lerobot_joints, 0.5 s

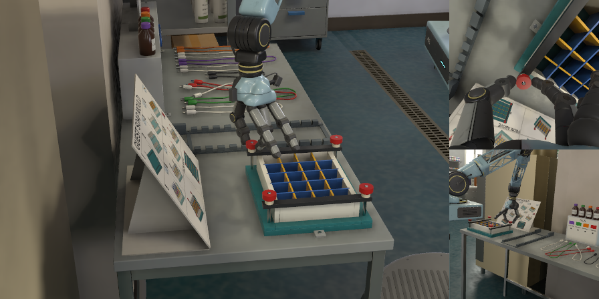R joints 12 55 48 105 -53 45 -69, 652 263 986, -3 4 -100, -68 73 5, 30, tips 0 -28 176, 30 125 157, 0 25 178, -30 125 157. Torso joints 661. Base. Camera 571 1829 1736, 9 -89 -44, -100 -9 -2
{"j1.pos": 11.8, "j2.pos": 55.4, "j3.pos": 47.6, "j4.pos": 105.2, "j5.pos": -53.0, "j6.pos": 45.5, "j7.pos": -69.3, "grip.pos": 20, "thumb_x.pos": 0.0, "thumb_y.pos": -28.4, "thumb_z.pos": 176.2, "index_x.pos": 30.3, "index_y.pos": 124.7, "index_z.pos": 156.6, "middle_x.pos": 0.0, "middle_y.pos": 24.8, "middle_z.pos": 178.1, "ring_x.pos": -30.3, "ring_y.pos": 124.8, "ring_z.pos": 156.9, "t1.pos": 661.1, "forward.pos": 0.0, "left.pos": 0.0, "turn_left.pos": 0.0}

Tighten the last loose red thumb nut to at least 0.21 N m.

{"j1.pos": 6.0, "j2.pos": 50.4, "j3.pos": 38.6, "j4.pos": 106.6, "j5.pos": -45.5, "j6.pos": 38.0, "j7.pos": -32.6, "grip.pos": 6, "thumb_x.pos": 0.0, "thumb_y.pos": -2.5, "thumb_z.pos": 166.1, "index_x.pos": 30.3, "index_y.pos": 111.8, "index_z.pos": 166.9, "middle_x.pos": 0.0, "middle_y.pos": -11.1, "middle_z.pos": 162.2, "ring_x.pos": -30.3, "ring_y.pos": 111.9, "ring_z.pos": 167.0, "t1.pos": 661.0, "forward.pos": 0.1, "left.pos": 0.1, "turn_left.pos": 0.0}
